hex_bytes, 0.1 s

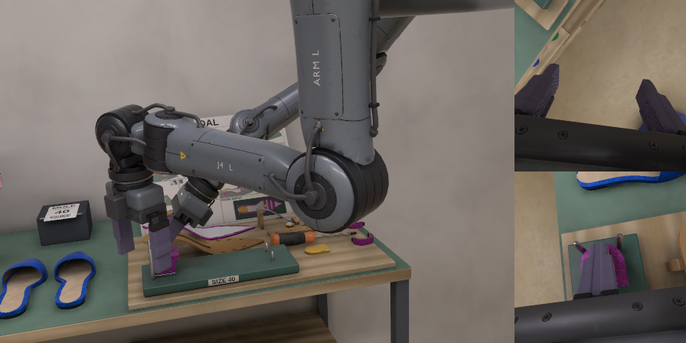R -220 410 1044, -65 75 -15, -22 0 98, 0. L -210 352 858, 0 100 7, 71 5 -70, 94. Base. Camera 504, -2 25 97, 100 7 0

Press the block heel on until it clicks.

8378007DB800800800FF3800800800800800800000800800800
